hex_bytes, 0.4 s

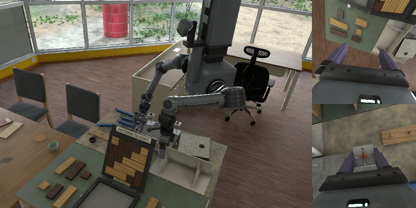R -83 1296 1568, -27 79 -55, -90 0 44, 57. L 96 941 985, 0 100 0, 28 0 96, 94. Base. Camera 1413, 3 55 83, 100 -5 0

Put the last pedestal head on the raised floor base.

7D27FF8408008008007E9800800800800800800000800800800
